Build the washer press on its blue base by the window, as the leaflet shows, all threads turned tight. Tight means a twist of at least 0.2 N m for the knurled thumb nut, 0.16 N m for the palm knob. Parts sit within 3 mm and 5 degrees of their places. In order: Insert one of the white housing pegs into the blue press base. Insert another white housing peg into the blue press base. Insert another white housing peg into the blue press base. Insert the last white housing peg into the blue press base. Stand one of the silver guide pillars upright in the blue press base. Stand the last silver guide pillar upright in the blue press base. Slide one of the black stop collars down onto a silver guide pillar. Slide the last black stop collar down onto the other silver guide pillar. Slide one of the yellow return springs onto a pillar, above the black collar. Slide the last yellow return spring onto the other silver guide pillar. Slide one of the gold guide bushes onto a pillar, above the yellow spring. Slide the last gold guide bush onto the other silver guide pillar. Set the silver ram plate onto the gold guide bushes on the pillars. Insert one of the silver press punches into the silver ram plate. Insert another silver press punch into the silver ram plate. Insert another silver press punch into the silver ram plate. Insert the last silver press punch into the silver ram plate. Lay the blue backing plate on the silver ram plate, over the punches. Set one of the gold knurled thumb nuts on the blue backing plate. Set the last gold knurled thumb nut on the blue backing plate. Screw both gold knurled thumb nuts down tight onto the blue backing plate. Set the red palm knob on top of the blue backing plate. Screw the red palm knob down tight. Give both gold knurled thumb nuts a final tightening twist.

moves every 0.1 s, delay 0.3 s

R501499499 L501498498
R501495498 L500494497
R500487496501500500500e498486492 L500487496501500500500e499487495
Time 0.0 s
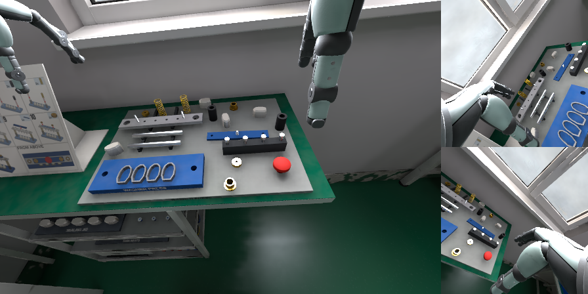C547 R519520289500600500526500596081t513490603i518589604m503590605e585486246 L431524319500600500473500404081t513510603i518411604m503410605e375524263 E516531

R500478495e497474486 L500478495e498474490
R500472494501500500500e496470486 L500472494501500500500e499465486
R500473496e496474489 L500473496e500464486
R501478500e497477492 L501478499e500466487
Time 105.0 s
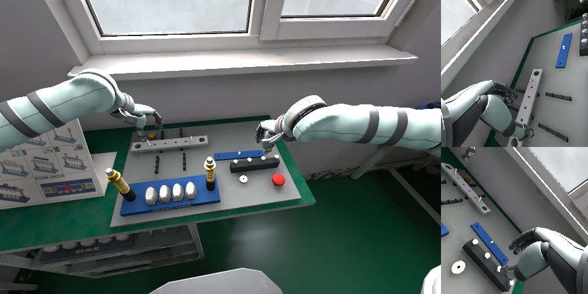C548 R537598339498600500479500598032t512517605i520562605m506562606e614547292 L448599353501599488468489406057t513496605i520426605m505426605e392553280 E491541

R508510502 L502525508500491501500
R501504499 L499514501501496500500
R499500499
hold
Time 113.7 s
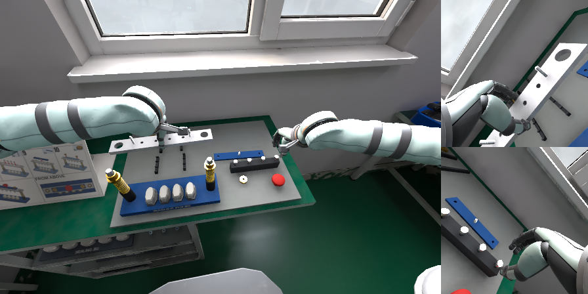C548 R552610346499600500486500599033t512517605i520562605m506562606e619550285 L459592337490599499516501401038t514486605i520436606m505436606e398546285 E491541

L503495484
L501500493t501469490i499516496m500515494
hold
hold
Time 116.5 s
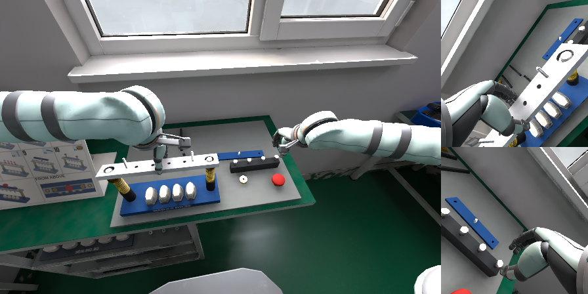C548 R552610346499600500486500599033t512517605i520562605m506562606e619550286 L463591315492596474515476404038t513486604i520436605m505436605e398536284 E491541

L500498496511500502500
L500499496510500501500
L500501498507500501500
L500503500504500501500
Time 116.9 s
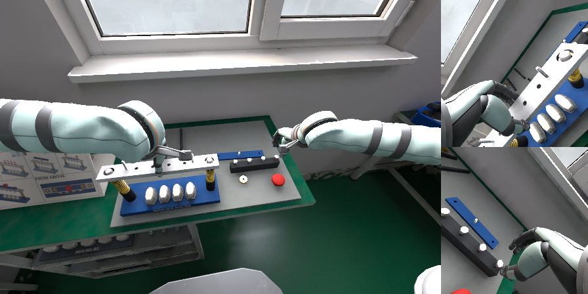C548 R552610346499600500486500599033t512517605i520562605m506562606e619550286 L463591315490599487516489402038t513486604i520436605m505436605e398536284 E491541

L500504500
L499504500501500500500t503469490
L499502499
hold
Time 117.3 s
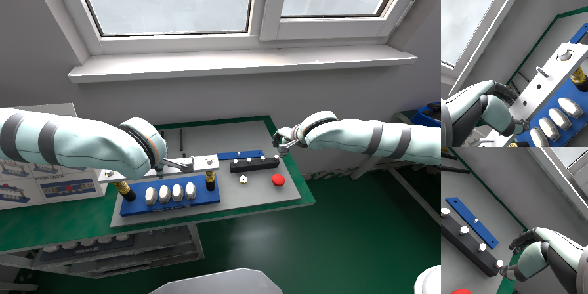C548 R552610346499600500486500599033t512517605i520562605m506562606e619550286 L464593315489599497516498401038t513486604i520436605m505436605e398536284 E491541

hold
hold
hold
hold
R500501499t500506500i500496500m500494500 L499499499t501483497i499508499m500508498
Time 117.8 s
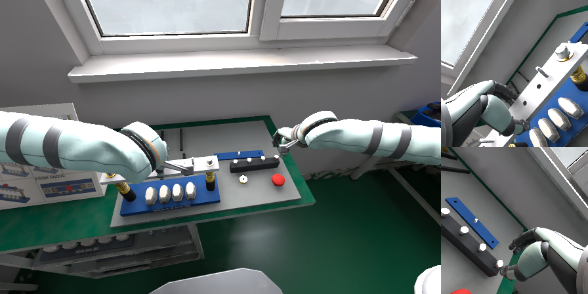C548 R552610346499600500486500599033t512517605i520562605m506562606e619550286 L463594315489599497516499401038t513486604i520436605m505436605e398538284 E491541

R500504498 L499498499t499500500i500501500m500501500
R500510498t500505500i500496500m500494500 L500497499t500501500i500499500m500499500
R499515498500500499500t500505500i500496500m500494500 L500496499t500501500i500498500m500498500
R499515498t500504500i500496500m500494500 L499491499t500501500i500498500m500498500
R500513499t500504500i500496500m500494500 L499485500t500502500i500497500m500497500
R500507499t500505500i500496500m500494499 L497475505500500499500t500502500m500498500
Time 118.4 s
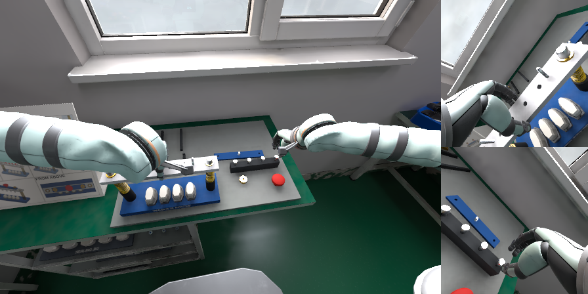C548 R552613346499600500486500599023t513522605i520558605m506556606e619552286 L463594315489599497516499401042t513489605i520435605m505435605e398538285 E491541

Rt500505500i500496500m500494499 L492468512t500501500i500499500m500500499
Rt500505500i500495500m500494500 L484473527501500498500t500499500i500501500m500501500e488502491
Rt500500499i500495500m499500500 L477485542e486516493
Rt500500499i500495500 L472500550501501498500t500498500e490523496
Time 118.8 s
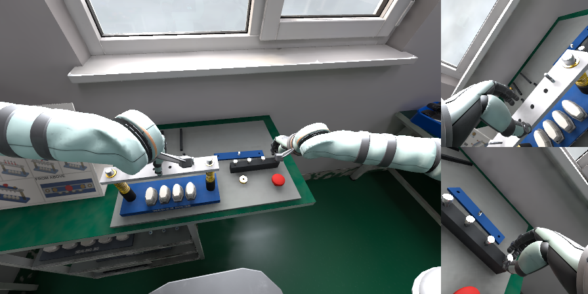C548 R552619346500600500486500599012t513527605i520553605m506549606e618555286 L463588316489599497516499401046t513491605i520432605m505432605e398534283 E491541

Rt500507498i499499499m499496498 L471512552501501498500
Rt501513497i499498499m500493498 L471521551501500498500
Rt502514497i499497499m500493498 L473526549502500498500
Ri499495499 L474530547502501498500
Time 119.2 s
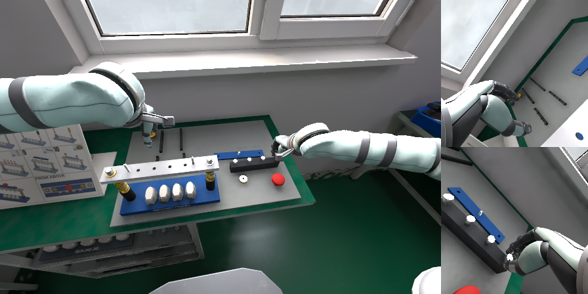C548 R552619346500600500486500599009t513527605i521549606m505548606e618555286 L454581333492600497515499401045t513490605i520433605m505433605e393537280 E491541

R499495499t501511497i499494498 L475533546502501498500
R499487499 L476537544502500498500
R499478499 L477540542502500498500
R496473503 L480541536502501498500
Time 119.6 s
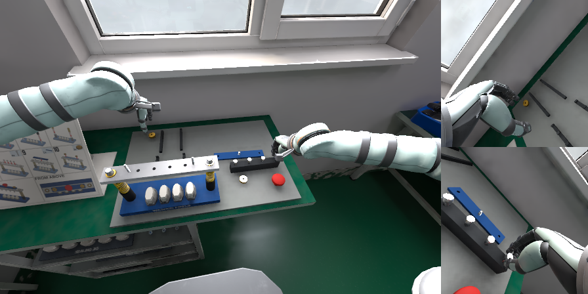C548 R552619346500600500486500599006t513530605i520550606m505546606e618555286 L442592356496600497514498401044t513489605i520433605m505433605e393549281 E491541

R491472508500499500500 L483540528
R478472513500497500500t501512496m499494497 L489534518502500500500
R464472516500495500500t501513495i498493497m499493496 L495526510
R452471510500495500500t501515495 L497514504502500500500
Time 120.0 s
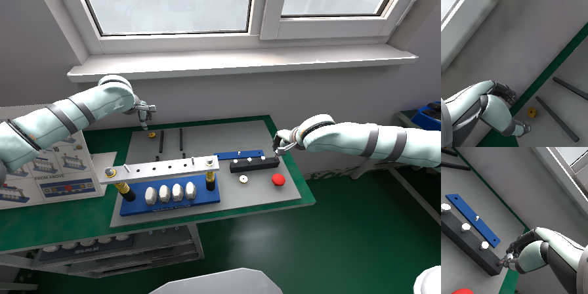C548 R552611346500600500487500599005t513530605i520550606m505546606e618551286 L433609375499600498513498401044t513489605i520433605m505433605e402560286 E491541

R446471502501495500500t501512496m500494497 L499505500
R444471493501494500500t500510496m500496498
R443473487500494501500t500511496e461490527
R444474483500494501500t500512496i498491497e460488524
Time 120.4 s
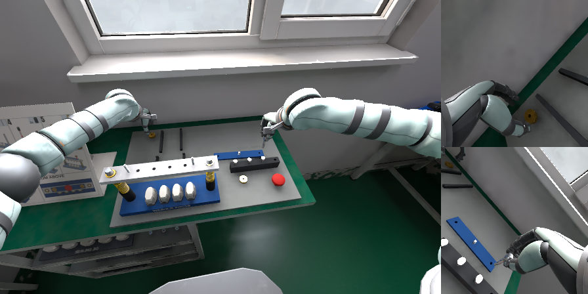C548 R537599352500600499481501598004t513530605i520550605m504544605e609550296 L429621381500600500513500401044t513489605i520433605m505433605e408566287 E491541

R445476479500494500500t501513495m500496498
R446478475500495500500
R448479472500495500500i498490496
R451480467500494501500t500512496
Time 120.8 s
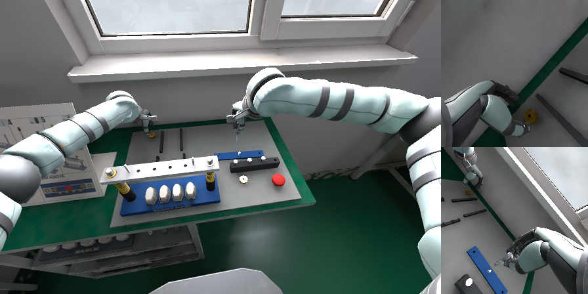C548 R512588348500600500472500596004t513531604i520551606m504543604e592547308 L430622381500600500513500401044t513489605i520433605m505433605e408567288 E491541

R456483462500494501500
R466489458500495500500
R478495459500497500500
R490500469
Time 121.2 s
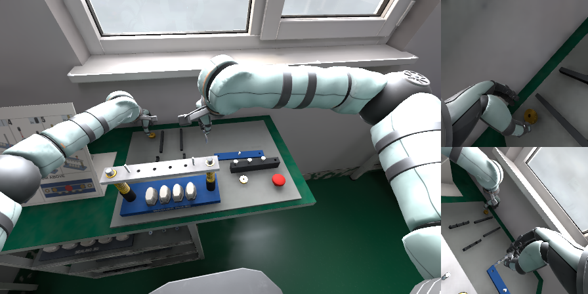C548 R489579336500600500464500593003t513531604i520551605m504543604e573540315 L430622381500600500513500401044t513489605i520433605m505433605e408567287 E491541

R499503481
R502503490t500511496i499491497m501498499
Rt499509498i499492498m501499500
R501499499
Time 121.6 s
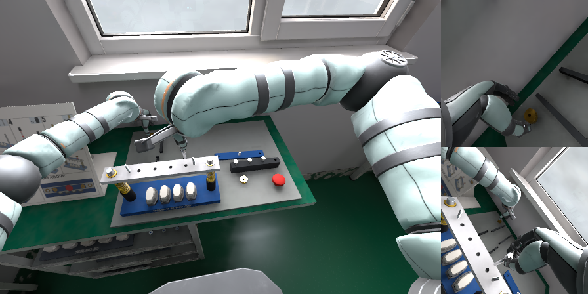C548 R478577320501600500459500591003t513531604i520550605m504543604e561533316 L430622381500600500513500401044t513489605i520433605m505433605e408567288 E491541

Rt499509497
Rt500509497i498492497
hold
hold
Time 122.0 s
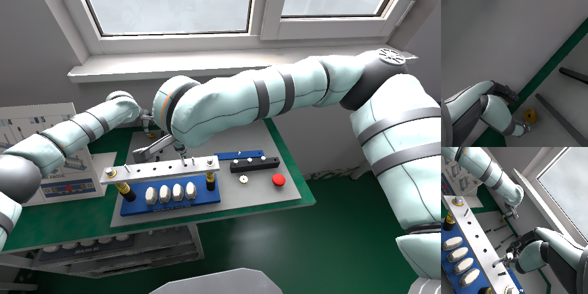C548 R478579317500600500459500591004t513531605i521551606m505544605e560533316 L430622381500600500513500401044t513489605i520433605m505433605e408567288 E491541

hold
hold
R502499499 L502498499
hold
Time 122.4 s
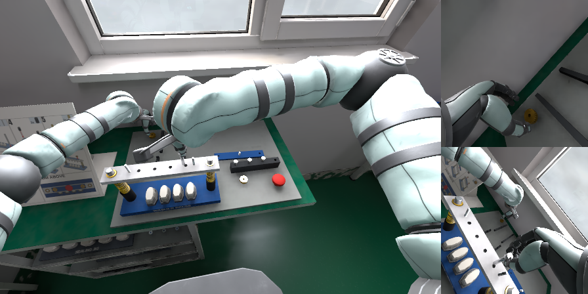C548 R478579317500600500459500591004t513531605i521550606m505544605e560533316 L430622381500600500513500401044t513489605i520433605m505433605e408567288 E491541

L502498498
hold
hold
R502499502494500502500
R503500505488500503500
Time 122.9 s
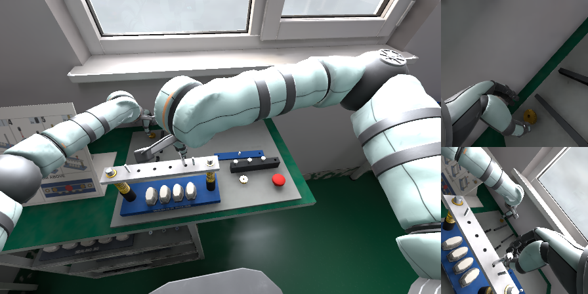C548 R479579317500600500459500591004t513531605i521550606m505544605e560533316 L430622381500600500513500401044t513489605i520433605m505433605e408567288 E491541

R505502508483500504500 L501498499
R505502510480499504500e515523501
R504503507486499503500
R502503503494500502500
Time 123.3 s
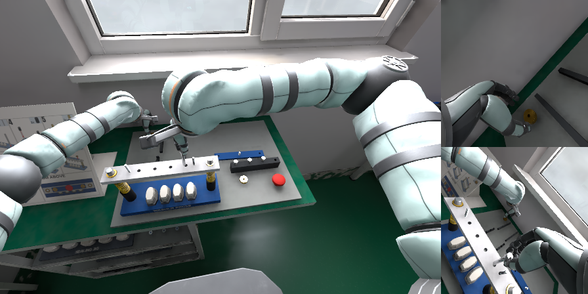C548 R479579319498599487459510591004t513531605i521550606m505544605e563536316 L430622381500600500513500401044t513489605i520433605m505433605e408567288 E491541

R501501500500500500500
R500499498505500499500
R499498493512500498500
R499498488518500498500
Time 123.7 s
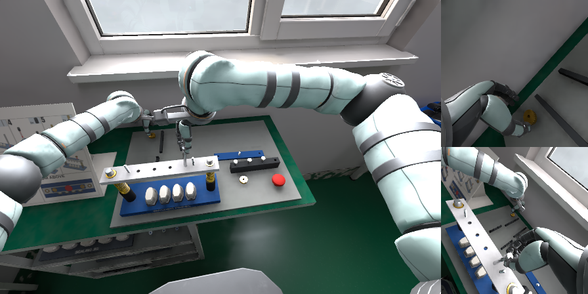C548 R480581321494595470458524587004t513531605i521550606m505544605e567542316 L430622381500600500513500401044t513489605i520433605m505433605e408567287 E491541

R499498487518500498500t501509497i497491497
R499498489515500498500
R499499493508500498500
R500499497502500499500
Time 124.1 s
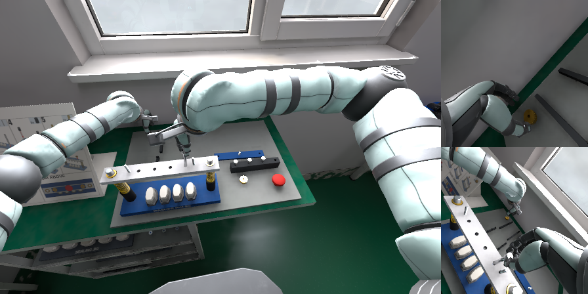C548 R480581319497599490458508591004t513531605i521550606m505544605e566539316 L430622381500600500513500401044t513489605i520433605m505433605e408567288 E491541

hold
hold
hold
hold
